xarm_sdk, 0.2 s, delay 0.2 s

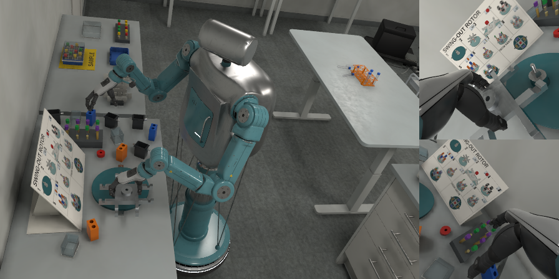R 449 -273 207, 0 0 -100, 100 0 0, 96, tips 15 -12 123, 21 106 124, 4 106 125. L 494 173 128, 1 0 -100, -94 33 0, 81, tips 15 1 124, 21 -95 125, 4 -95 125. Base. Camera 894 1137 1329, -46 -61 -64, -87 47 18
right.set_servo_cartesian([449.2, -273.0, 207.1, -179.9, 0.0, 90.0])
right.set_gripper_position(850)
right.move_thumb(15.0, -12.0, 123.1)
right.move_index(21.2, 105.6, 124.3)
right.move_middle(4.1, 106.3, 125.3)
left.set_servo_cartesian([494.2, 172.9, 127.9, -179.7, 0.2, -109.4])
left.set_gripper_position(715)
left.move_thumb(15.3, 0.7, 124.4)
left.move_index(21.0, -94.8, 125.4)
left.move_middle(3.8, -95.4, 125.5)
base.move(0.0, 0.0, 0.0)

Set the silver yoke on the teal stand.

right.set_servo_cartesian([449.2, -273.0, 207.1, -180.0, 0.0, 90.0])
left.set_servo_cartesian([475.2, 73.0, 151.5, -179.7, 0.0, -109.5])
left.set_gripper_position(582)
left.move_thumb(16.9, -32.9, 122.4)
left.move_index(20.6, -72.6, 125.3)
left.move_middle(4.0, -84.4, 125.4)
